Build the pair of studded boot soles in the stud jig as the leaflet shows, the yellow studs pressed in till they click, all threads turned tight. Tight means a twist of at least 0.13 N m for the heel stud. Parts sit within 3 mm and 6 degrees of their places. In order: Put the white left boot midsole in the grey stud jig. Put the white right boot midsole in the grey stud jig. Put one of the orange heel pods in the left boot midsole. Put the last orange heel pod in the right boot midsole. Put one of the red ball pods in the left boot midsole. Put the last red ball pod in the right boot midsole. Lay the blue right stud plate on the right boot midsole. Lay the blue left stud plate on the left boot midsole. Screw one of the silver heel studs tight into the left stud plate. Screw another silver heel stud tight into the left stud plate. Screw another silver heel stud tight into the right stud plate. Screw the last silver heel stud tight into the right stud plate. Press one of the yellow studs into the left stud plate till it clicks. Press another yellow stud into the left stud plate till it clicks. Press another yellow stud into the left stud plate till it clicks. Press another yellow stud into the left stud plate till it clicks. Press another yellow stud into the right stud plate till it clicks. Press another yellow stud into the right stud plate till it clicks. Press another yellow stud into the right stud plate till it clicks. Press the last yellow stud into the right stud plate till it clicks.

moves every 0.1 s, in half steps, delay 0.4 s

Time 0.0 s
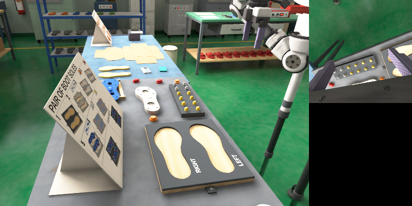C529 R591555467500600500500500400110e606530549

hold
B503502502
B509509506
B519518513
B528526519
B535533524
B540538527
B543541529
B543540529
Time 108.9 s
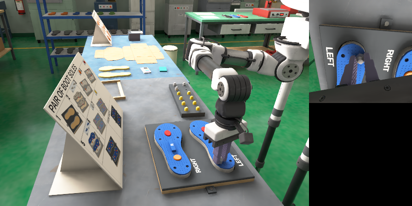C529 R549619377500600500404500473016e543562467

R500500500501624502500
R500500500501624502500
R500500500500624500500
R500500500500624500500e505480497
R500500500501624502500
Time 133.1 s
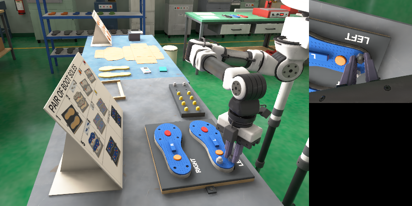C529 R558619379500600500541500409016e543562467

R500504500498626501500
R500504500500624500500e504482500
R499504498500624500500
R499502498500624500500
R499502498500624500500
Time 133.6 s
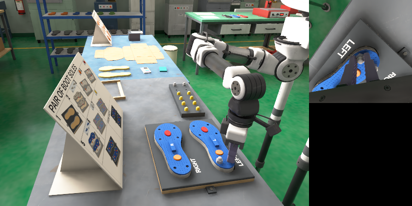C529 R558619379500600500438500421016e544556468

R500502500501624502500
R500502500501624502500
R500502500500624500500e500498500
R499502498500624500500e497506499
R499502498500622500500
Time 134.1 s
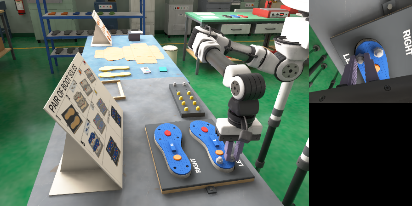C529 R558619379501600500402501517016e546550467

R500502500501622502500e499504498
R498500501501624502500
R498500501500624500500e502498499
R498500501500624500500e498506501
R499500498500622500500
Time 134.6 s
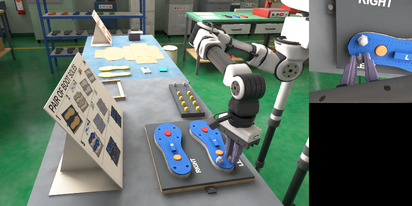C529 R558619379500600500469500595016e546548467

R499500498500614500510e504488498
R500500500501576502509
hold
R498500501500506500500
hold
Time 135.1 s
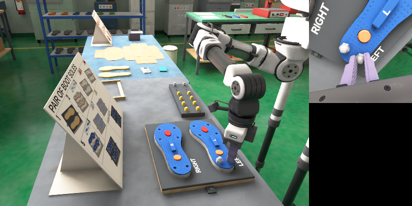C529 R558619379500600500576500565016e546548467

hold
R502500499500490500500
R502500499500450500500
R500500500500406500500
R498500501500382500500
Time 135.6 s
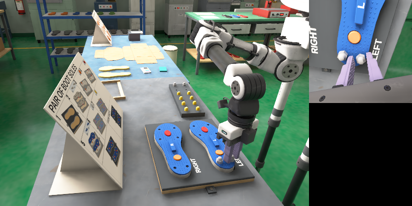C529 R558619379500600500584500554025e547547467

R500500500500378500500
R500500500500376500500
R500500500500376500500
R500500500500376500500
R500500500500376500500
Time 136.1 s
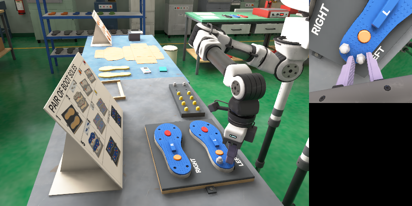C529 R558619379500600500534500594025e545552468

R500500500501376502500e494530496
R500502500500376500500
R500502500500376500500
R500500500502376499500
R500498500500376500500
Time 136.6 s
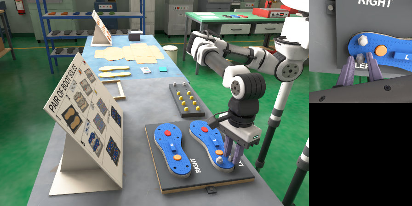C529 R558619379500600500433500574025e543559468

R500500500500376500500
R500500500500376500500
R500500500500376500500
R500500500500376500500
R500500500502376499500
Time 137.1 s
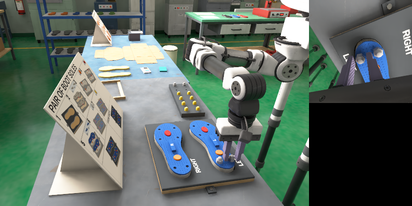C529 R558619379500600500403500475025e542564468

R500500500502376499500
R500500500500376500500
R501500502500376500500
R500500500500376500500e498520496
R500500500500376500500
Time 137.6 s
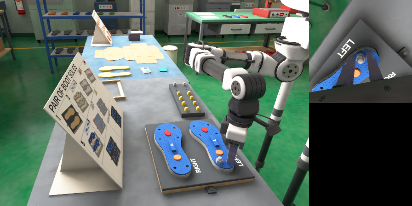C529 R558619379500600500478500402025e542567467

R500500500500384500475
R500500500502424499500
hold
R500502500500494500500
hold
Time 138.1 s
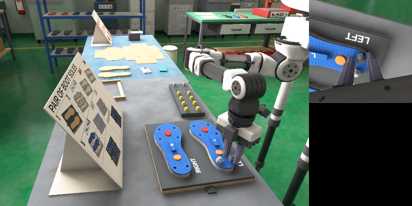C529 R558619379500600500582500443025e542571467

hold
hold
hold
R500500500500550500500
R500502500500598500500
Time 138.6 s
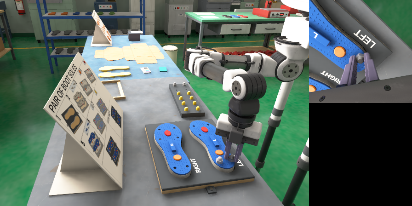C529 R558618379500600500589500455016e542572466

R500502500500622500500
R498500501500624500500e501492502
R500500500500624500500
R500500500501624502500
R500500500501624502500
R500502500499624503500
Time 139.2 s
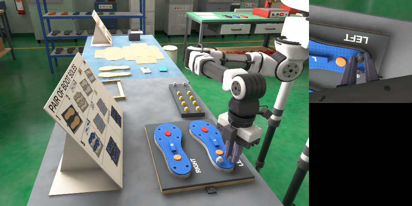C529 R558619379500600500534500406016e542569467

R500502500498624501500e502490499
R500502500500624500500
R500500500500624500500
R500500500501624502500
R500500500501624502500
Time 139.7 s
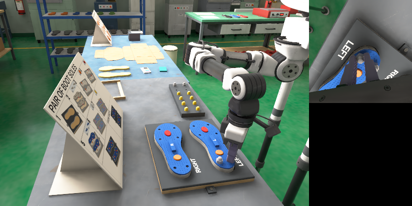C529 R558619379500600500432500427016e542566467

R500500500501624502500
R500500500501624502500e503484501
R500500500501624502500
R498500501500624500500
R497500499500624500500
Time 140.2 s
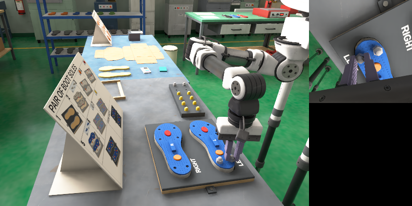C529 R558619379500600500404500526016e543561468

R497500499501624502500
R499500498501624502500
R498500501501624502500e506476499
R498500501501624502500
R498500501501624502500
